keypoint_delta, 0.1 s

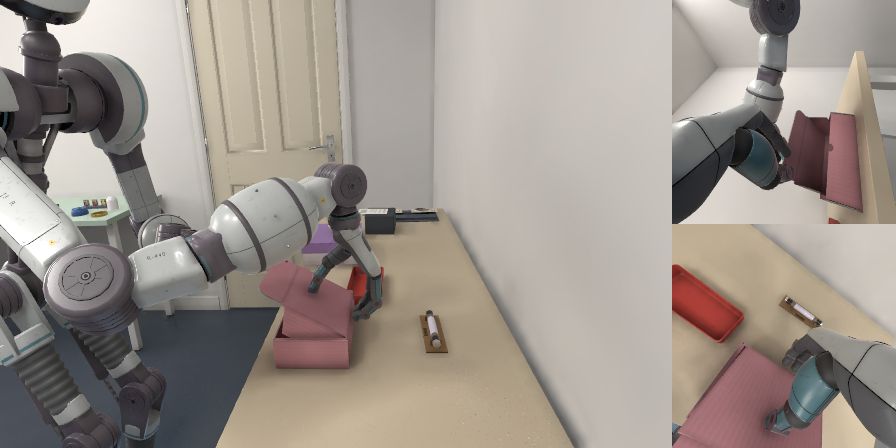R -20 414 834, -53 85 4, 84 53 -8, 86, tips 22 5 153, 30 111 154, 5 111 155. L -219 366 924, 93 35 -6, -16 55 82, 13, tips 22 -41 153, 30 -74 155, 6 -74 154. Base. Camera 1295, -2 29 96, 100 6 0

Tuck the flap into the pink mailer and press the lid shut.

R500501500504503499497498500t500501500i500500500m500500500 L504483474497504490499505514t500495500i500506500m500505500 B500500500
